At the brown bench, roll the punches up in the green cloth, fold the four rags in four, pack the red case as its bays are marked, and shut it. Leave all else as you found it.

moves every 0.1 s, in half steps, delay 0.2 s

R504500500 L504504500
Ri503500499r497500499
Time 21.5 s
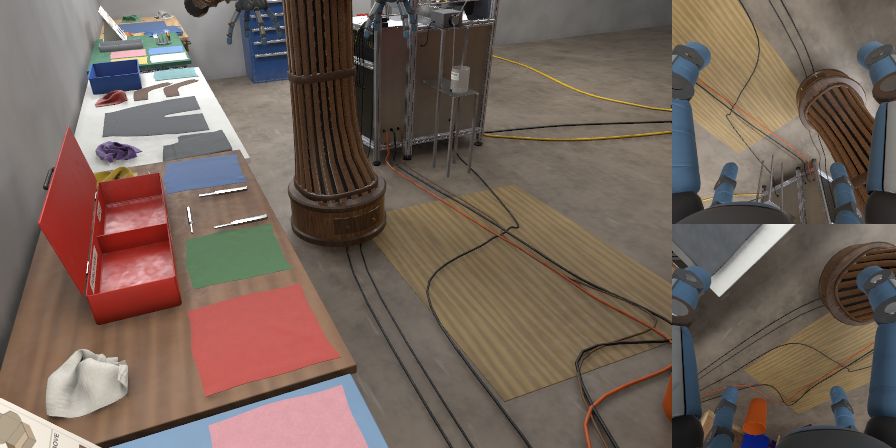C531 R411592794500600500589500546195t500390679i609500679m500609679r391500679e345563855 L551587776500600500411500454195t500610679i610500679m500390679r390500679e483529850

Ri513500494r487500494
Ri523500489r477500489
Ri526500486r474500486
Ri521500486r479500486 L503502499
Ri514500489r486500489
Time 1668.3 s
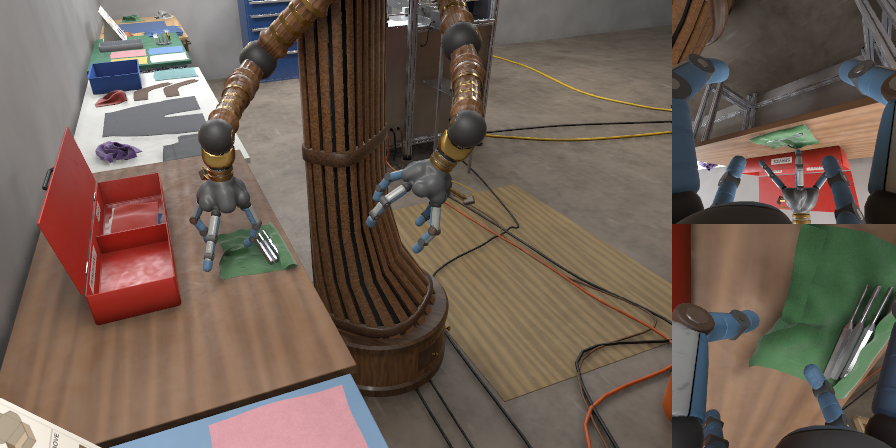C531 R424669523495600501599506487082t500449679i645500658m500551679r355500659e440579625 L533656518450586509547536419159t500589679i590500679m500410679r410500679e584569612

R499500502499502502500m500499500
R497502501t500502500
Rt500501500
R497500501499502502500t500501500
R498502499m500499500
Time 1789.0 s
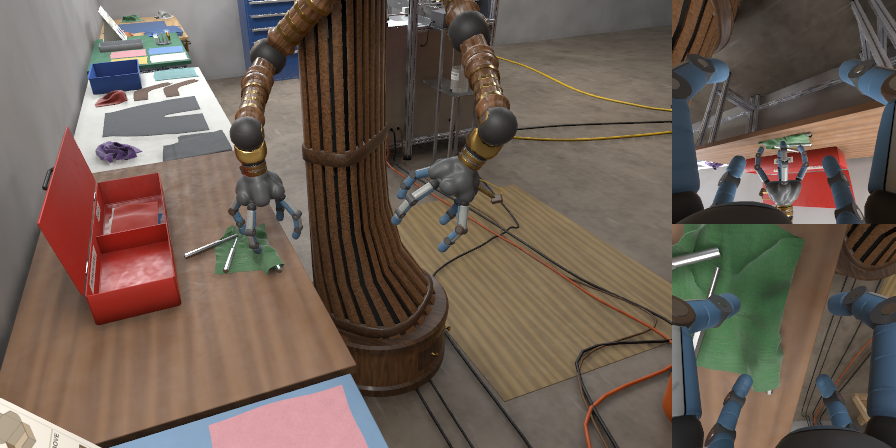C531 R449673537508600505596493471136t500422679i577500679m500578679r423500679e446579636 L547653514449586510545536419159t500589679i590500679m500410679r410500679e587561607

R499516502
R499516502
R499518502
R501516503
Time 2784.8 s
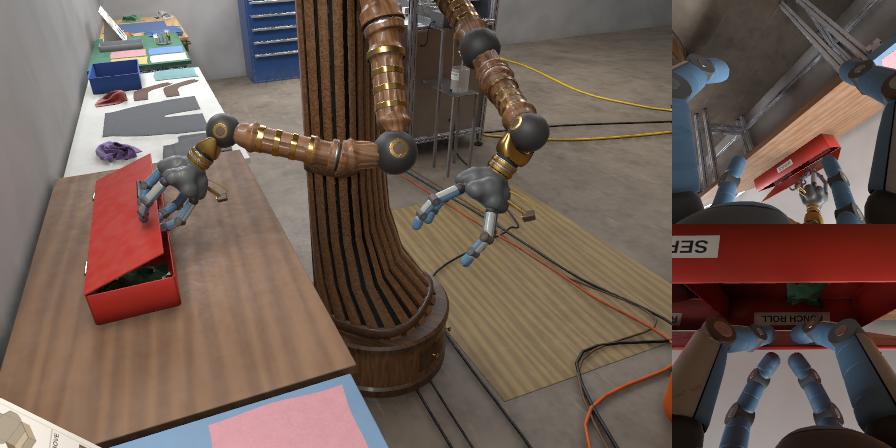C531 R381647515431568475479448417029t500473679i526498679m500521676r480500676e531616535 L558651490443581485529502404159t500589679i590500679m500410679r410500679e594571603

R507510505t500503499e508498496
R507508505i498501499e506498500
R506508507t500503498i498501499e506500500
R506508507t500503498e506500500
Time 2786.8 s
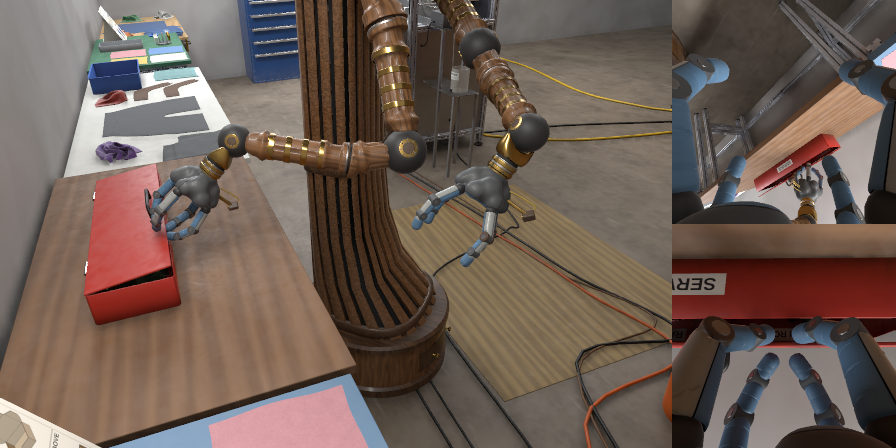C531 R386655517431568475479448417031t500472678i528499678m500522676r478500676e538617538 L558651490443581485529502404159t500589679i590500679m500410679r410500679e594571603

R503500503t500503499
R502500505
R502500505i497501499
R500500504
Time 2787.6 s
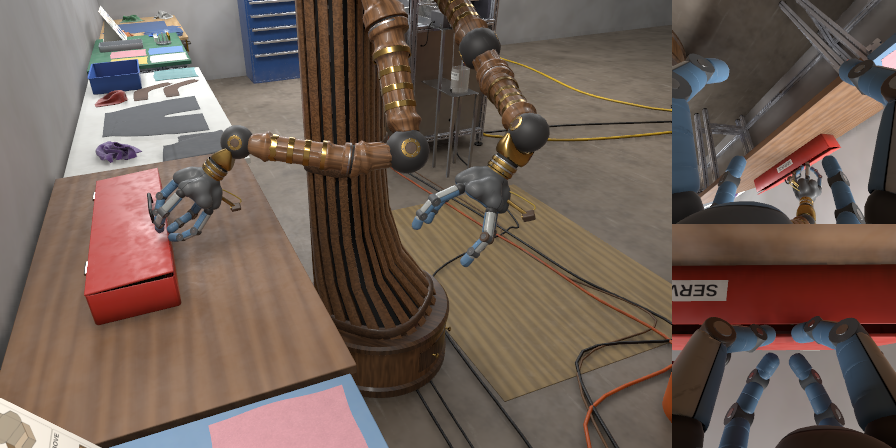C531 R388656518431568475479449417030t500473678i527498679m500522676r478500676e539617539 L558651490443581485529502404159t500589679i590500679m500410679r410500679e594571603

Ri496502498
R504498506t500501500
R504498506t500499501
R504502506t500498501i502500501m500503501r496500501
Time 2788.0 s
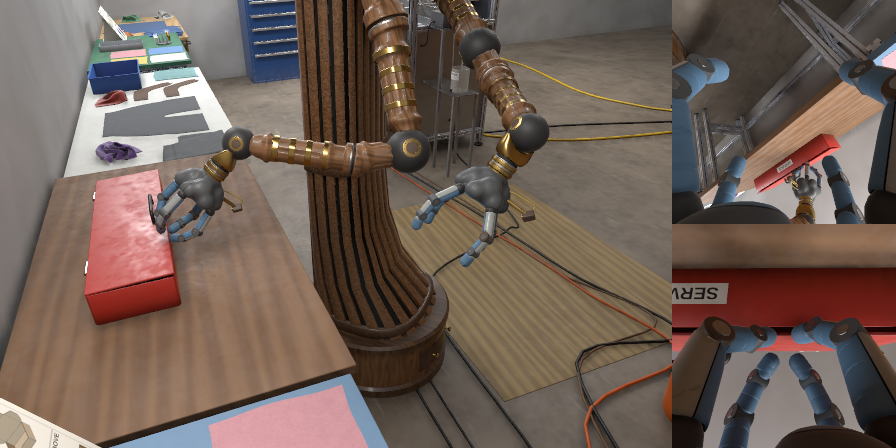C531 R388656518431568475479449417028t500475677i526499677m500522676r478500676e540617539 L558651490443581485529502404159t500589679i590500679m500410679r410500679e594571603

R505500504t500498502i504500502m500504502r495500502
R509494505t500498501m500505502r495500502
R512488509
R514486509t500499500m500502501r498500501
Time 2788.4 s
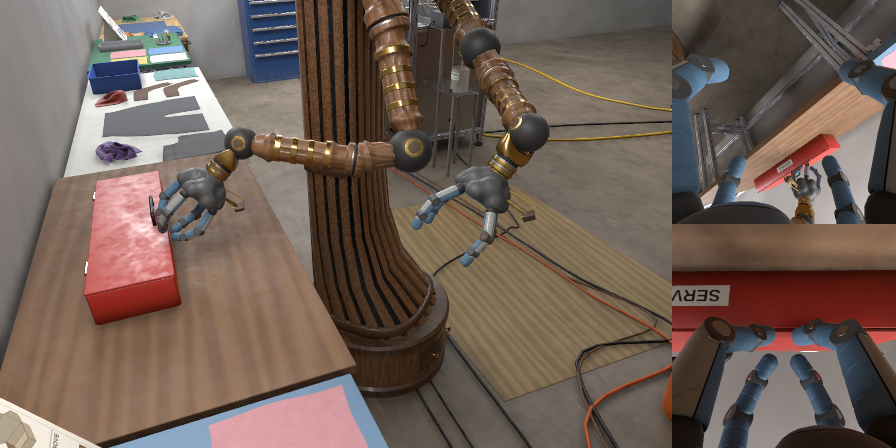C531 R390656519431568475479448417033t500473678i527500678m500525677r475500678e541617539 L558651490443581485529502404159t500589679i590500679m500410679r410500679e594571603

R512488509
R507492505i501500500
Rr499500500
hold
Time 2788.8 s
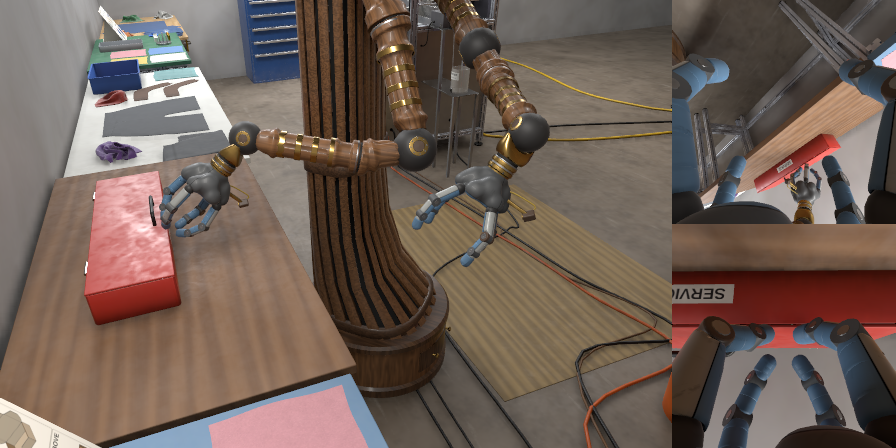C531 R393654520431568475479448417037t500471679i528500679m500528678r473500679e544617539 L558651490443581485529502404159t500589679i590500679m500410679r410500679e594571603

hold
hold
R503490503501500498500t500497500i503500500m500504500r496500500
R508482501e502490484
R511480500500500496500t500494500i506500500m500506500r494500500
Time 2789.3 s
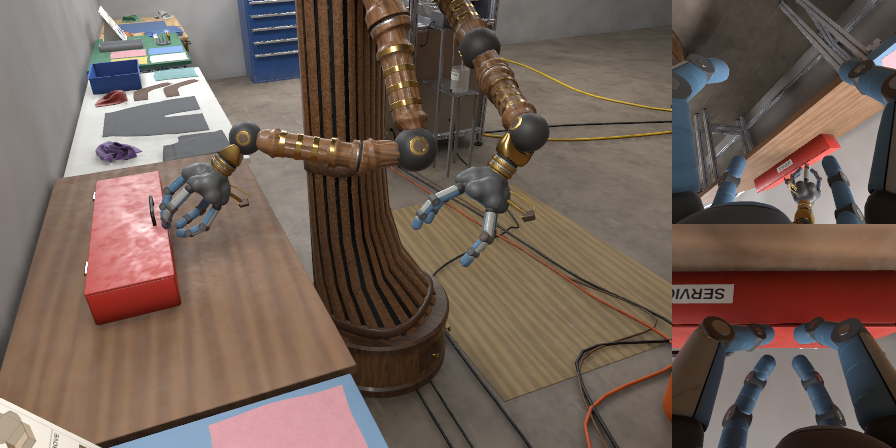C531 R393654520431568475479449417037t500471679i528500679m500528679r472500679e544616539 L558651490443581485529502404159t500589679i590500679m500410679r410500679e594571603

R511480500500500496500t500497500i503500500m500503500r497500500
R508480501501500496500t500494500i507500500m500506500r494500500
R507480503501500496500t500497500i504500500m500504500r497500500
R507480503501500496500t500493500i508500500m500508500r493500500
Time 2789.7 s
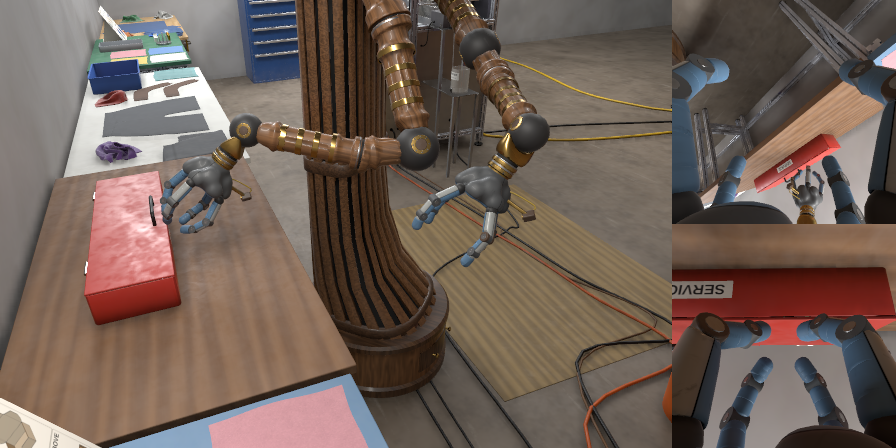C531 R395650519433570475478450417048t500466679i533500678m500533678r466500679e545615537 L558651490443581485529502404159t500589679i590500679m500410679r410500679e594572603

R508480501501500496500t500497500i503500500m500503500r497500500
R511480500501500496500t500493500i507500500m500507500r492500500
R511480500501500496500t500497500i503500500m500503500r496500500
R511480500501500496500t500493500i508500500m500508500r492500500
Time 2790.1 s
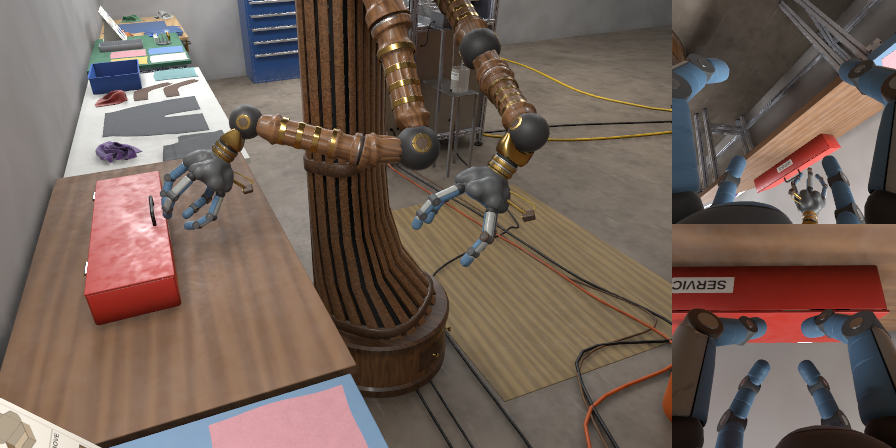C531 R397646519435572476476451416061t500460679i540500678m500540678r461500679e545614535 L558651490443581485529502404159t500589679i590500679m500410679r410500679e594572603

R508478501501500496500t500497500i503500500m500503500r497500500e498486482
R508480501502500494500t500493500i508500500m500508500r493500500
R508480501t500497500i503500500m500503500r497500500
R508480501501500496500t500493500i508500500m500508500r492500500
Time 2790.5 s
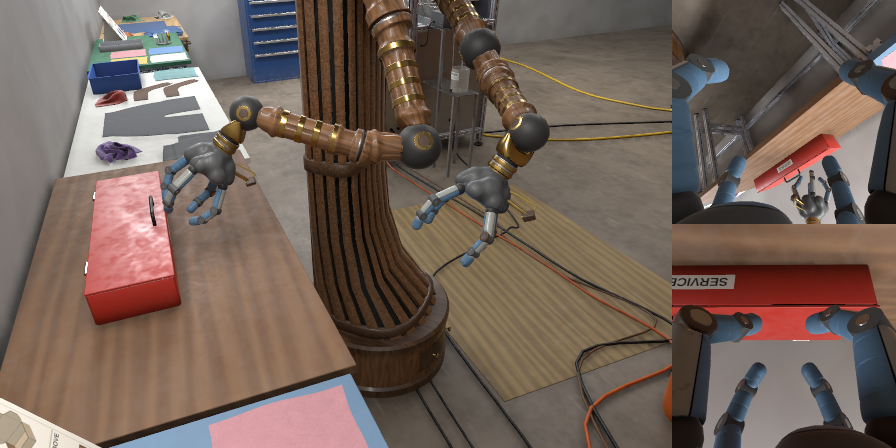C531 R400641519437575477475453415073t500453679i546500678m500546678r454500679e545612532 L558651490443581485529502404159t500589679i590500679m500410679r410500679e594571603

R510480502500500496500t500497500i503500500m500503500r497500500
R510482502500500496500t500493500i508500500m500508500r492500500
R511482500501500496500t500497500i503500500m500503500r497500500
R509482499502500494500t500493500i507500500m500508500r492500500
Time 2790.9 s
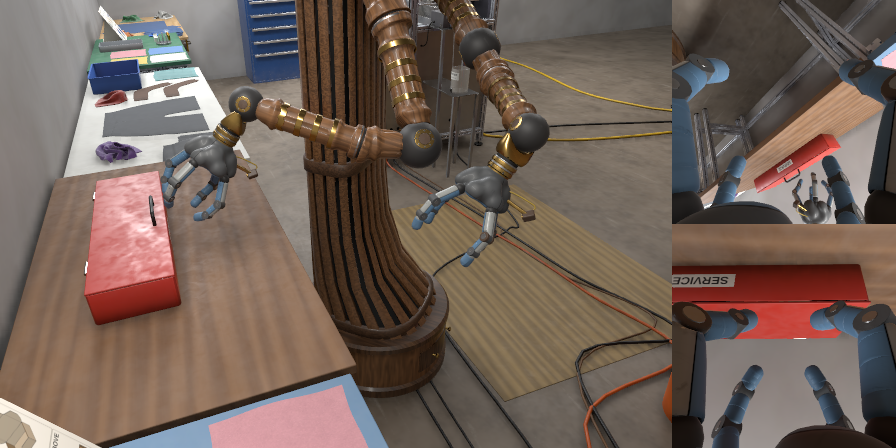C531 R402637518440577478473454415086t500447679i553500679m500553679r447500679e545610529 L558651490443581485529502404159t500589679i590500679m500410679r410500679e594571603

R509482499502500494500t500498500i503500500m500503500r497500500
R511482500501500496500t500493500i507500500m500507500r493500500
R511482500501500496500t500497500i503500500m500503500r497500500
R511482500501500496500t500493500i508500500m500507500r492500500e500486483
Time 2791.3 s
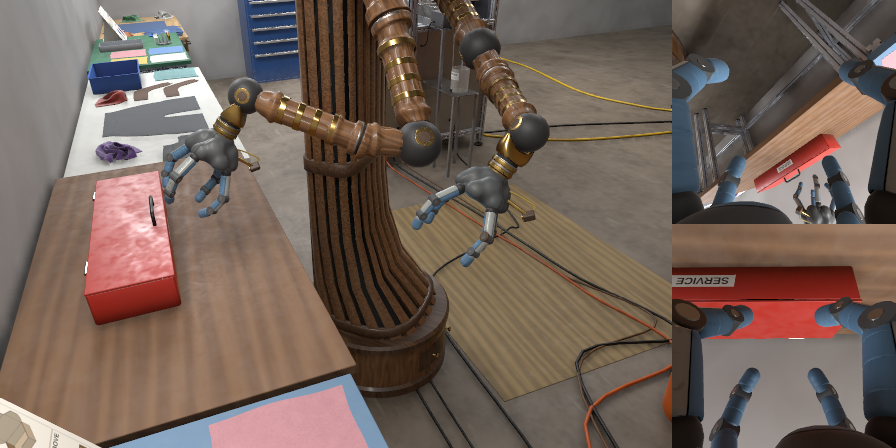C531 R405634517442579479472457414099t500441679i559500679m500559679r441500679e544608527 L558651490443581485529502404159t500589679i590500679m500410679r410500679e594571603

R510482502502500494500t500498500i503500500m500503500r497500500e499484480
R510482502t500493500i507500500m500507500r493500500
R509482499500500496500t500497500i503500500m500503500r498500500
R511482500500500494500t500493500i507500500m500508500r493500500
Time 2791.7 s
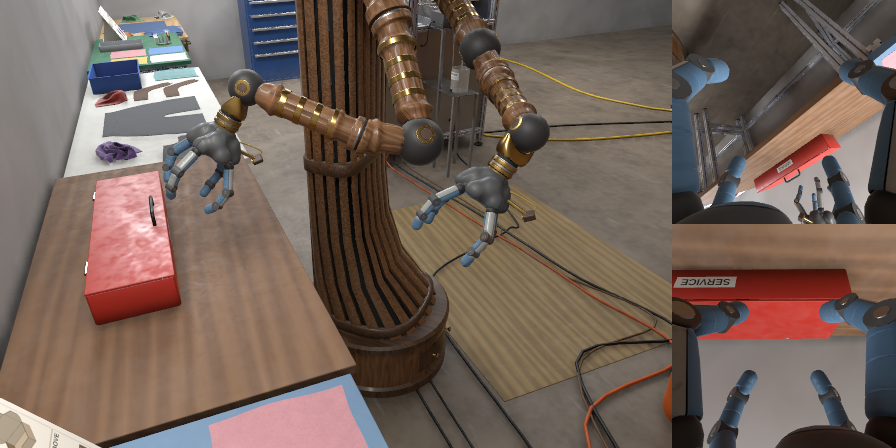C531 R407630517445581480471459414110t500435679i565500679m500565679r435500679e544606524 L558651490443581485529502404159t500589679i590500679m500410679r410500679e594572603

R511482500502500494500t500498500i503500500m500503500r497500500
R509482499501500496500t500493500i507500500m500507500r492500500
R511482500501500496500t500498500i503500500m500502500r497500500
R511482500501500496500t500493500i507500500m500507500r493500500
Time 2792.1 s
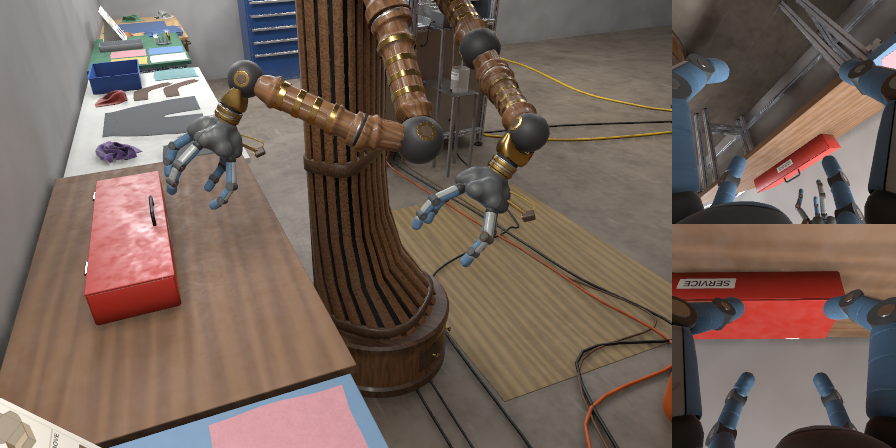C531 R410627516448583481469461413122t500429679i571500679m500571679r429500679e544603522 L558651490443581485529502404159t500589679i590500679m500410679r410500679e594571603

R510482502502500494500t500498500i503500500m500503500r498500500
R510484502t500493500i507500500m500507500r493500500
R509482499501500496500t500498500i502500500m500503500r497500500
R511482500502500494500t500493500i507500500m500507500r493500500
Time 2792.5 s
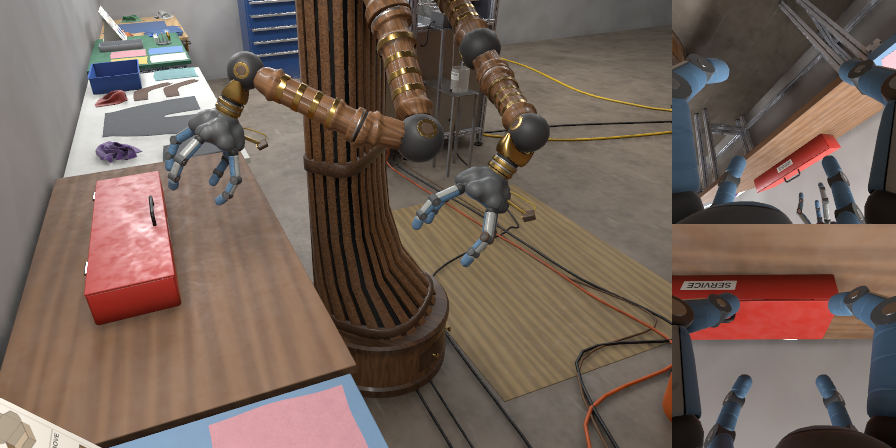C531 R413623516450585482468463413133t500423679i576500679m500576679r424500679e543601519 L558651490443581485529502404159t500589679i590500679m500410679r410500679e594571603

R510482502t500498500i502500500m500502500r498500500e498482482
R509482499500500496500t500493500i507500500m500507500r493500500e500482483
R511482500502500494500t500499500i502500500m500502500r498500500
R510482502502500494500t500494500i507500500m500507500r493500500
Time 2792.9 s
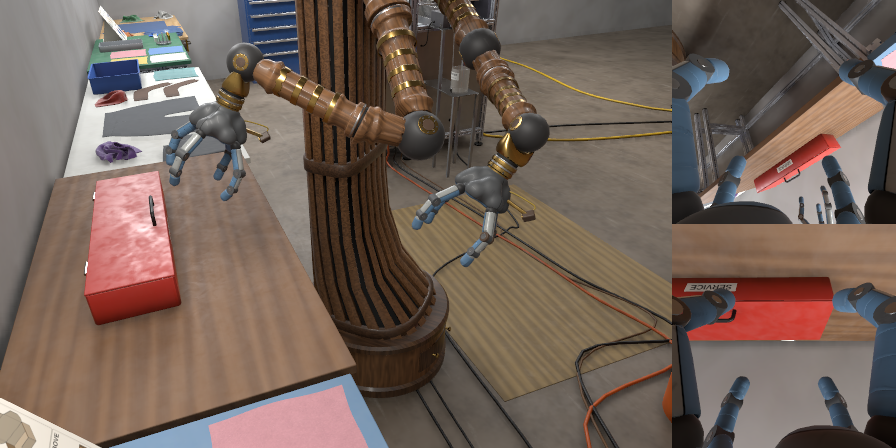C531 R415620515453587483467465413144t500418679i582500679m500582679r418500679e543599516 L558651490443581485529502404159t500589679i590500679m500410679r410500679e594572603

R508484501t500490500i510500500m500510500r490500500
R506490502t500486500i515500500m500515500r485500500
R501496503501500498500t500486501i517500500m500517500r483500500
Rt500485500i516500500m500516500r484500500
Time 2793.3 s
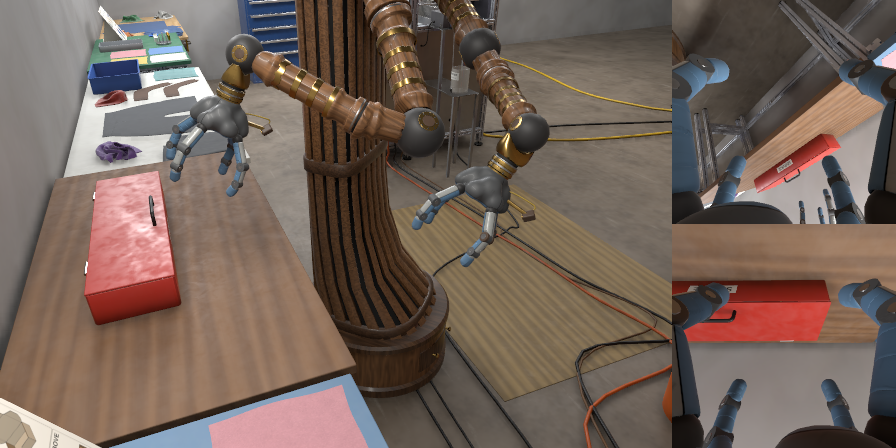C531 R418616514455588484466466412164t500408679i591500679m500591679r409500679e542596514 L558651490443581485529502404159t500589679i590500679m500410679r410500679e594571603

hold
R499498504t500496500
Rt500498500
Rt500499500
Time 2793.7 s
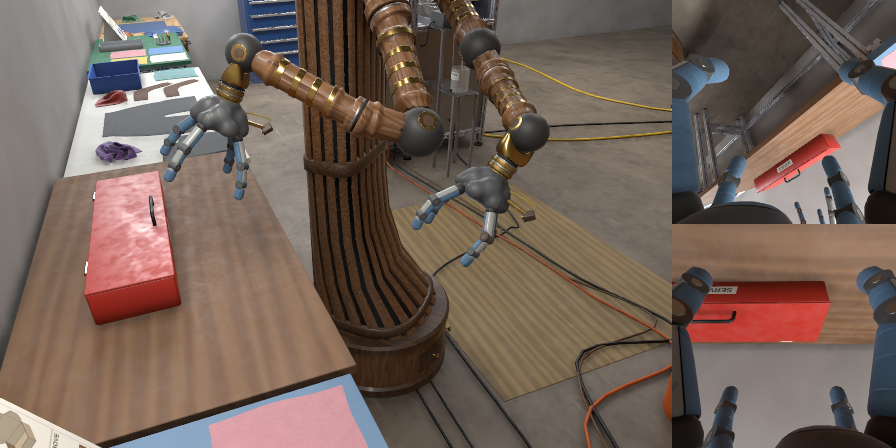C531 R418616514456588484466467412195t500391679i610500679m500610679r390500679e542596513 L558651490443581485529502404159t500589679i590500679m500410679r410500679e594571603

hold
hold
hold
hold
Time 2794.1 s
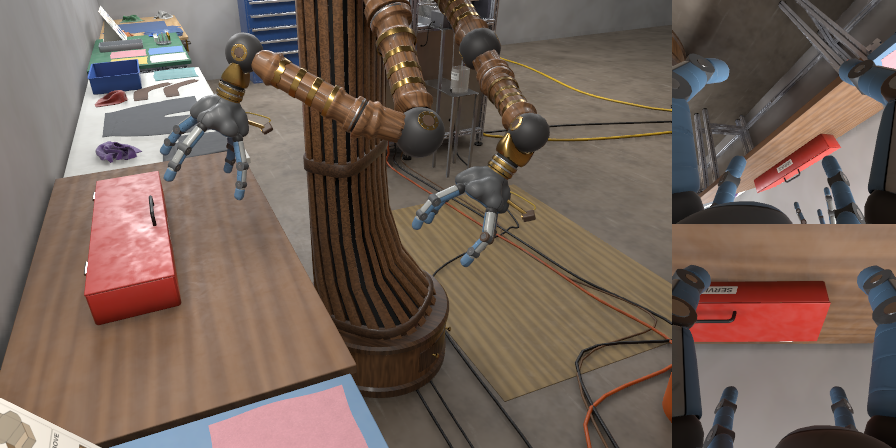C531 R418616514456588484466467412195t500390679i610500679m500610679r390500679e542596513 L558651490443581485529502404159t500589679i590500679m500410679r410500679e594571603

R499498504
hold
hold
hold
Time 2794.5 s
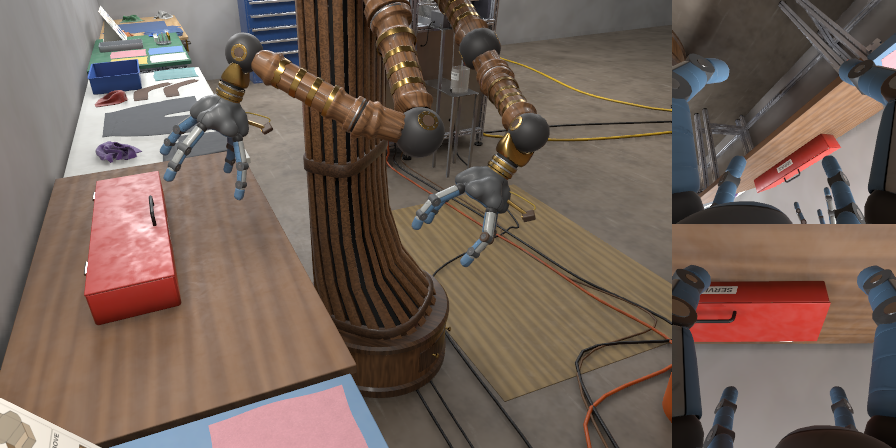C531 R418616514456588484466467412195t500390679i610500679m500610679r390500679e542596513 L558651490443581485529502404159t500589679i590500679m500410679r410500679e594571603

done
